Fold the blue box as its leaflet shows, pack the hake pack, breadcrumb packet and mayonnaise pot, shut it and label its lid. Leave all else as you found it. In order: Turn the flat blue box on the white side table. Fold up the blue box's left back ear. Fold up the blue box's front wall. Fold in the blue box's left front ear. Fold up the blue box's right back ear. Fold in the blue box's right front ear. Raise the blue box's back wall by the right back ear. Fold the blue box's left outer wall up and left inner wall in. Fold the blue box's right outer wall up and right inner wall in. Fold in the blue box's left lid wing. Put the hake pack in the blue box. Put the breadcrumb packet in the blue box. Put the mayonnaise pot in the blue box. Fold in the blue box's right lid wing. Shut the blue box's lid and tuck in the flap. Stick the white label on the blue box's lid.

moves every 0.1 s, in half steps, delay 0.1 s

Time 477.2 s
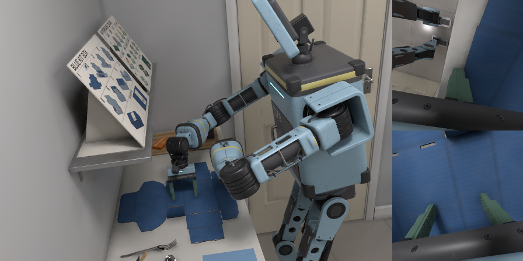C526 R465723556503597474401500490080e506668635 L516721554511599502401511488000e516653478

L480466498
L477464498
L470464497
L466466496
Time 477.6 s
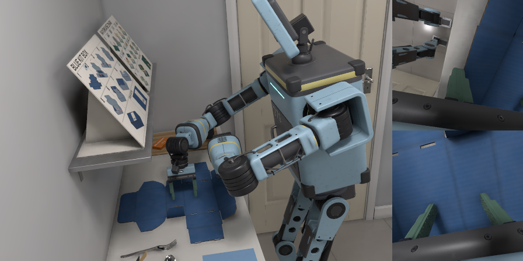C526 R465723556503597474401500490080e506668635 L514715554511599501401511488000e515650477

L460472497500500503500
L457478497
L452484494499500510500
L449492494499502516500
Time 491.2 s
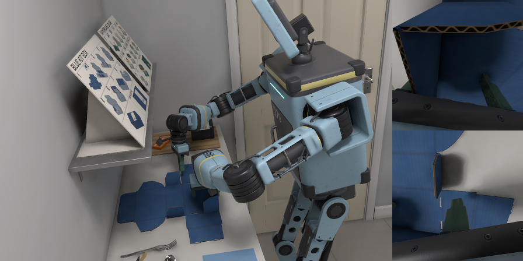C526 R463714596497599487461510591000e512669660 L486721555496594535401500490083e518649469

R523508540509486505500
R508504512
hold
hold
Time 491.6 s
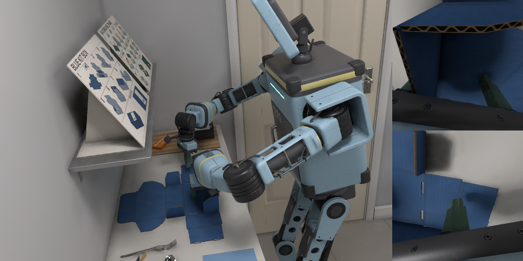C526 R468715603494600493453504588000e517667669 L486721555496594534401500490083e518649469

hold
hold
R494504500
R493504502
hold
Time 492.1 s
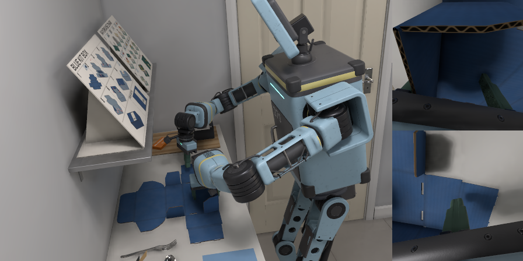C526 R467716603494600493453504588000e516667669 L486721555496594534401500490083e518649469

hold
hold
R542510510505486507500
R585516522508472515500
R602520527509468516500 L503518500
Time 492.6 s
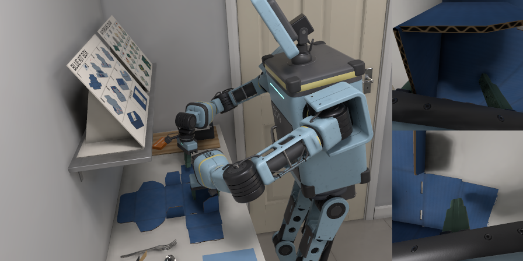C526 R471716603492599494449501586000e518668671 L486721555497594535401500490083e518649469

R599518522509468516500
R587518508509468514500
R572516489511466512500
R544512454510466509500
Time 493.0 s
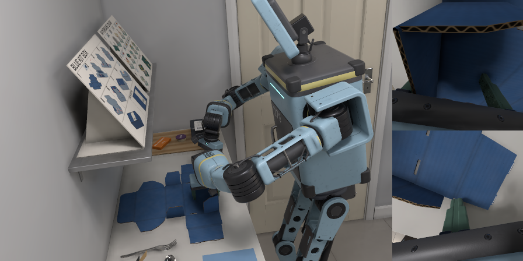C526 R494720607479598497429487569000e529669682 L486721555496594534401500490083e518649469

R512508427507466504500
R471504445500466500500e464500462
R446502479493468496500e479478497
R443500492487472494500
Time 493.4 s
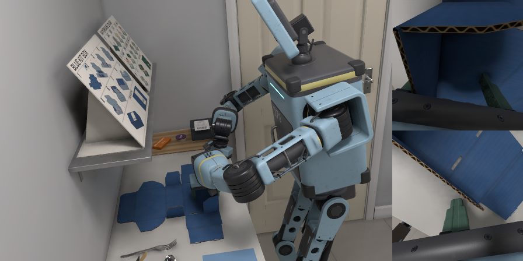C526 R494721596477597494414483547000e523670675 L486721555497594535401500490083e518649469

R450498484481472491500
R459500474478470488500
R470500468478470488500
R481500461481470488500
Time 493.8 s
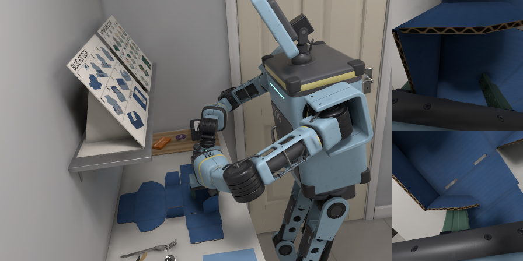C526 R485721592488596477404495529000e522668676 L485721555496594535401500490083e518649469

R489500458484468488500
R500500455487466491500
R512502454490466496500
R523504456493468502500
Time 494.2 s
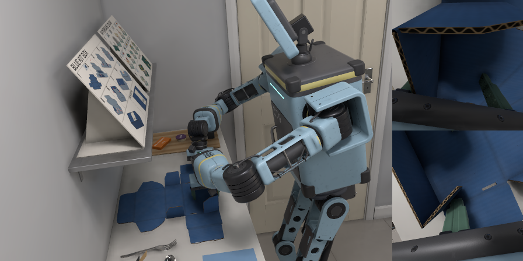C526 R484721583503594465400504504000e518669670 L485721555496594535401500490083e518649469

R522502463496474504500
R484498485497486506500
R440494510502498504500
R421486534513500501500
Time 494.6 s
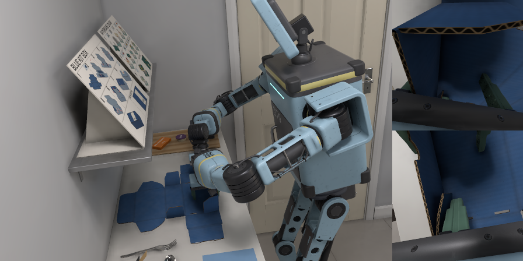C526 R486721577505593463401501488000e517669667 L485721555496594535401500490084e518649469

R425480548525498496530
R434476562534498492500
R441476566535498491540
R440484540528500493540
